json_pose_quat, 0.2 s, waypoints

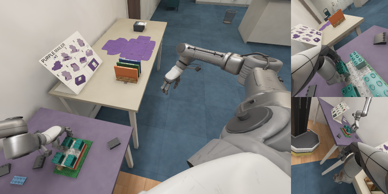R 541 -499 163, 0 0 -100, 0 100 0, 57, tips 13 14 134, 25 87 136, 7 88 135, -11 43 71. L 593 143 87, -1 -2 -100, -73 68 -1, 41, tips 14 -22 134, 25 -79 135, 7 -79 135, -11 -46 60. Base. Camera 122 -45 779, 55 -35 -75, -54 -84 0
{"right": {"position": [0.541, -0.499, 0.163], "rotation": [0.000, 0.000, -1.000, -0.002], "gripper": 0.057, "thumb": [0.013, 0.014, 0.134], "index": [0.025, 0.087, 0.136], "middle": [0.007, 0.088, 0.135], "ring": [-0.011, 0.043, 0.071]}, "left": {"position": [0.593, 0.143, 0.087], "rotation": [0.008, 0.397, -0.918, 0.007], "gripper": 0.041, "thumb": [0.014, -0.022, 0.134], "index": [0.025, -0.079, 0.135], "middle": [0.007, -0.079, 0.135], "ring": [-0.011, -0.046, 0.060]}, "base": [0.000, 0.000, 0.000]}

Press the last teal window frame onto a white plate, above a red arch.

{"left": {"position": [0.592, 0.144, 0.085], "rotation": [0.008, 0.398, -0.917, 0.006], "gripper": 0.029, "thumb": [0.014, -0.021, 0.134], "index": [0.025, -0.079, 0.134], "middle": [0.006, -0.079, 0.135], "ring": [-0.011, -0.046, 0.061]}}
